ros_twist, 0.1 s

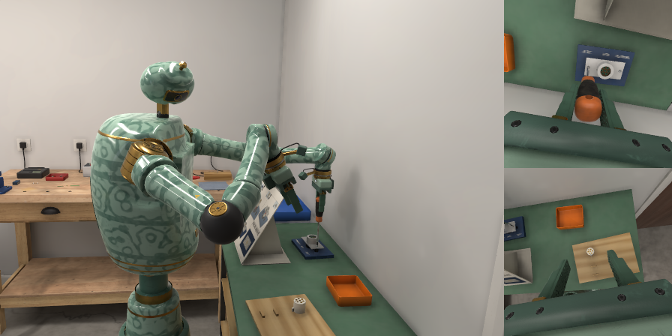R 438 -199 352, 47 12 -88, 25 -97 0, 62. L 599 245 205, 1 1 -100, -12 99 1, 33. Base. Camera 305 -1270 686, 1 98 -21, 100 -1 4

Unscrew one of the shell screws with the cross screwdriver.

right_twist: {linear: {x: 0.000, y: 0.000, z: 0.000}, angular: {x: 0.00, y: 0.00, z: 0.00}}
right_gripper: {position: 0.062}
left_twist: {linear: {x: -0.002, y: 0.001, z: 0.010}, angular: {x: 0.00, y: 0.00, z: 0.00}}
left_gripper: {position: 0.000}
cmd_vel: {linear: {x: 0.000, y: 0.000}, angular: {z: 0.00}}
